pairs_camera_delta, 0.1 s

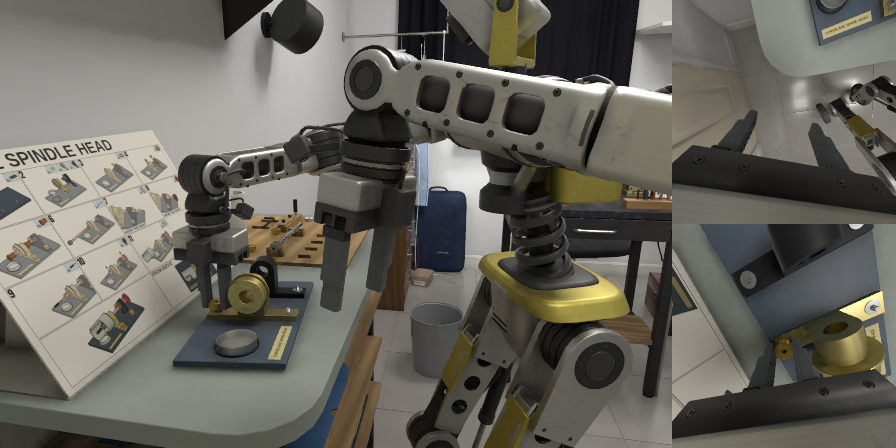R -197 126 806, 2 96 26, 95 6 -29, 23. L 20 67 513, -12 96 24, 60 -12 79, 72. Base. Camera 1229, -2 -97 -26

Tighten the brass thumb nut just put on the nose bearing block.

R: grip=-10 | L: position x=+0 y=+0 z=+0 | base forward=+0 left=+0 turn_left=+0.0
